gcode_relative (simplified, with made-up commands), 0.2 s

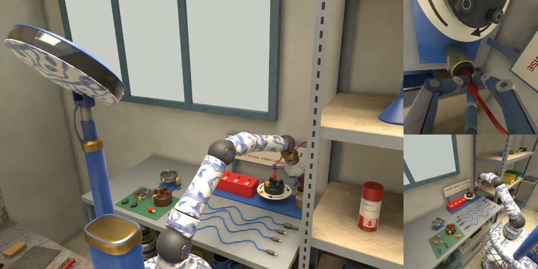R 717 -212 140, 46 -16 -88, 84 -26 48, 11, tips 0 -11 143, 10 6 145, -14 10 146. Base. Camera -582 -553 879, 78 52 -36, 53 -84 -5

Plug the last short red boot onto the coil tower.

G91 G1 X-0.2 Y0.0 Z3.8 A0.0 B0.0 C0.0 S0.0
M100 (thumb) 0.0 2.7 -1.5
M100 (index) -2.5 -1.0 -2.0
M100 (middle) 2.5 -1.0 -2.4
